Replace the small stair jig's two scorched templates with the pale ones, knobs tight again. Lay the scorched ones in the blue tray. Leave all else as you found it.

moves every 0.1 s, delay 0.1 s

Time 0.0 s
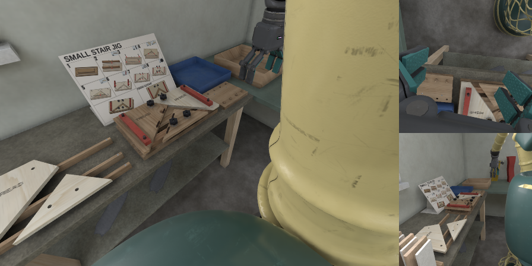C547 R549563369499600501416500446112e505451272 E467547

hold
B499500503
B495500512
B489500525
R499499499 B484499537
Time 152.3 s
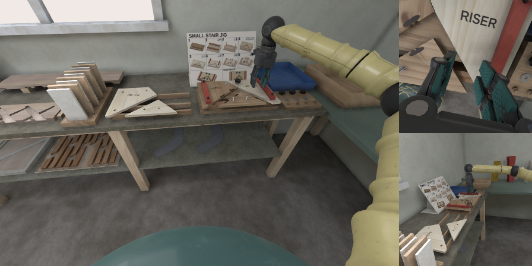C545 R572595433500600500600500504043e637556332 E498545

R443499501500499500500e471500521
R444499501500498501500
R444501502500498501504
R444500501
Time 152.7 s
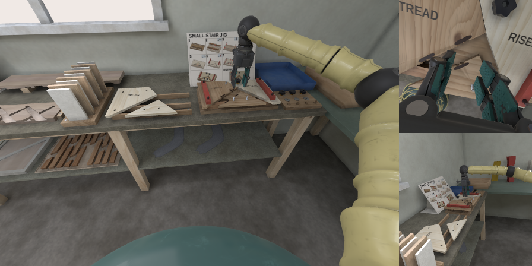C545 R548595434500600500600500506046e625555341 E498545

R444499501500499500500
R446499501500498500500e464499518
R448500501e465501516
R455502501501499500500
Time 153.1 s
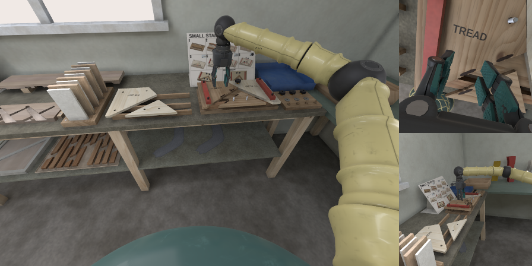C545 R524595435500600499600500508048e610553349 E498545

R464502500501498500505
R475502500
R484502500
R492502500500500501497
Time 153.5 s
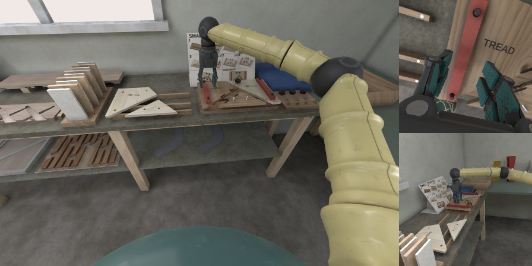C545 R510596436501600500600499510052e598553354 E498545

hold
hold
R500499500
hold
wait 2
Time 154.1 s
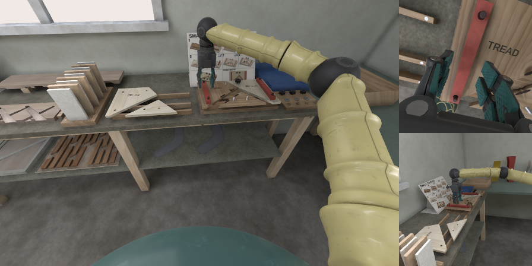C545 R509596436500600500600500510050e597553354 E498545

R500506499500499500493
R500513499500499500486
R500518499
R500518499500500500497
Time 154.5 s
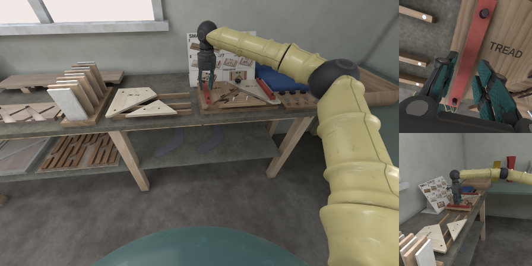C545 R509600435500600500599500511036e597554354 E498545

R500514499
R500510500
R500505500
hold
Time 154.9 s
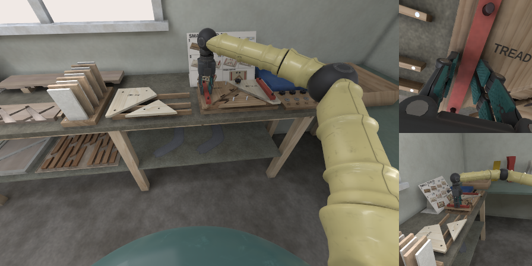C545 R509605435500600500599500511033e598557355 E498545

R500499499500500500484
hold
hold
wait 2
R499500500500500500490
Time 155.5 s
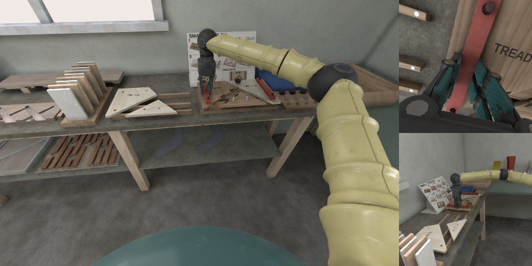C545 R509605435500600500599500511023e599557354 E498545

hold
hold
hold
R500491500
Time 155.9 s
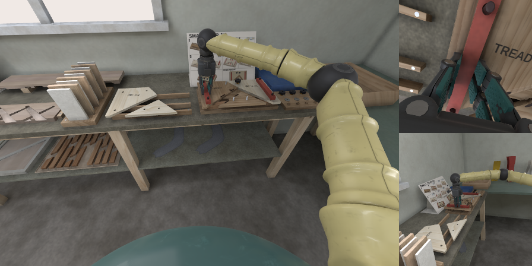C545 R509605435500600500599500511023e598557355 E498545

R500482500
R499476499e497492500
R498475499e496492500
R494479498
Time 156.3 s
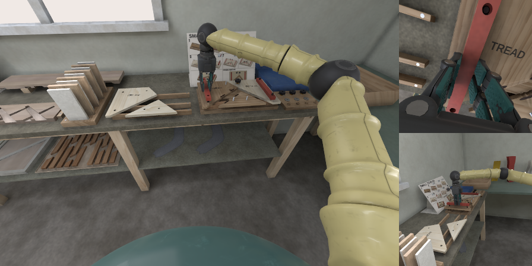C545 R509599435499600500599501511023e598555354 E498545

R486483495
R472491489
R461497485
R456501483
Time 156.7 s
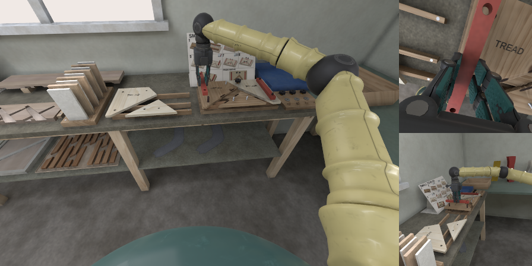C545 R503592433500600500599501511023e594551355 E498545

R458503483
R465508486
R474514490e486509505
R484521493e492515505
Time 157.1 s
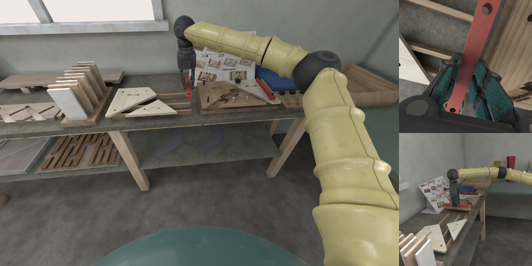C545 R485594426500600500599500511023e584550358 E498545

R490526495e497513503
R495528498e500513502
R498525499e501513502
R500520500
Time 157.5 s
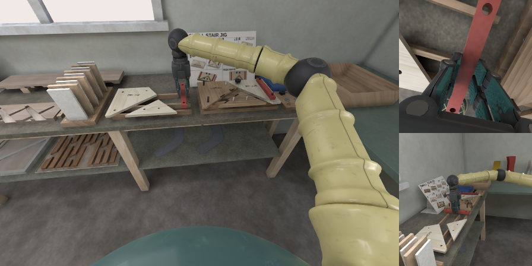C545 R480605424500600500599500511023e581556359 E498545

R500514500
R499508499
R500504499500500500515
R500501500500500500512
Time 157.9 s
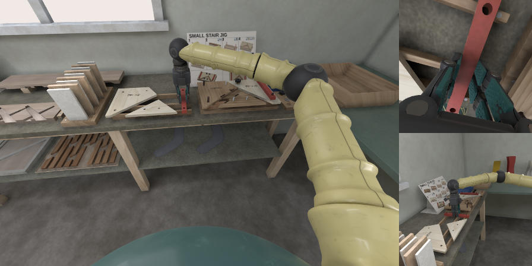C545 R480611424500600500599500511023e582559360 E498545

R500500500
hold
hold
hold
R500497500
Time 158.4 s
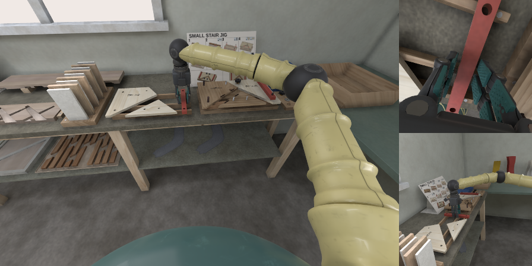C545 R480612424500600500599500511035e582560360 E498545

R500493500
R500489499
R499487499501500499500
R500486500503498497500
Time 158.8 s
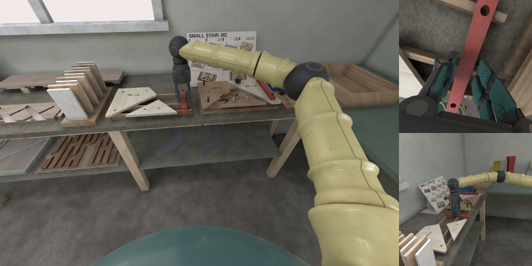C545 R480609424500600500599500511035e582558359 E498545

R501485499505496495500
R502486497508493493500
R502487495510490491500
R504489492511489489500
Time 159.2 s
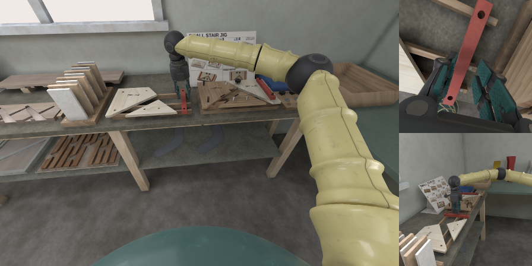C545 R481603423508599510598490518035e581552359 E498545

R505490488512490489500
R507491484512490489500e508483494
R508493481512490489500
R508495479511490489500
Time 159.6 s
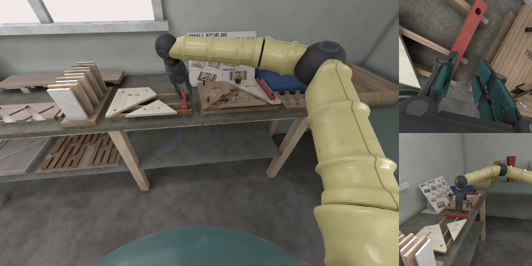C545 R483599417521593529591470530035e583544357 E498545

R509494478511489489500
R509494478511489489500
R509495479512490489500
R508498480512490489500
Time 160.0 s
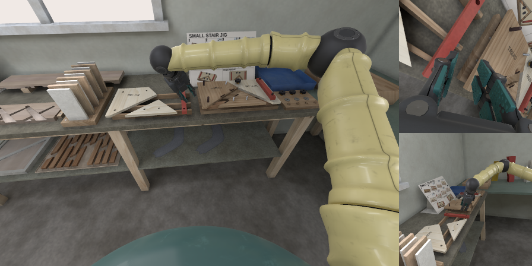C545 R487597408529582549579450536035e587536353 E498545

R508500482511490489500
R509502484511490489500e503491496
R509505485511490489500
R509507487511490489500
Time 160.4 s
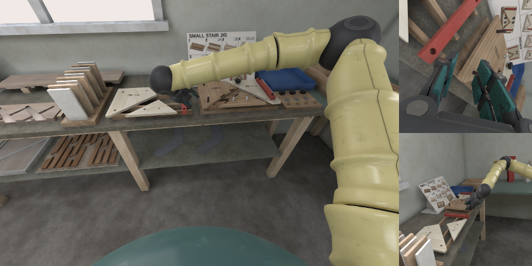C545 R491598400532567567563432537035e589530350 E498545

R509508488511490489503
R508511490511490489500
R508512492512490490495
R508513494512490490500
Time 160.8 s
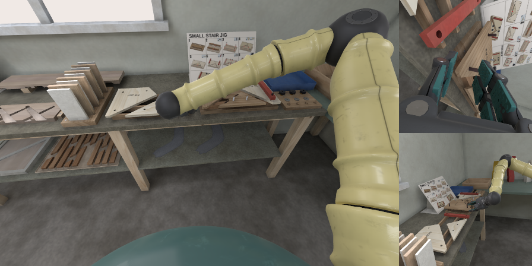C545 R495602396530548582545417532038e588526349 E498545

R507514495512490489500
R506514496511490489500
R505513497511490489500
R505511498512490489500
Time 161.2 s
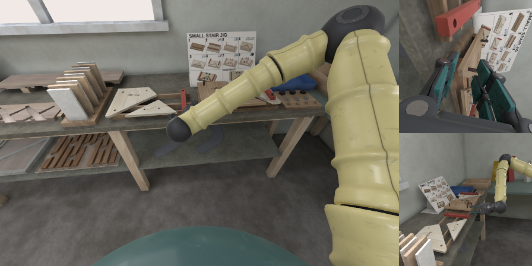C545 R498608394523529593527406522033e586525349 E498545

R504510498512489489500
R503508499512489489503
R502506499511490490500
R501505499509492492497
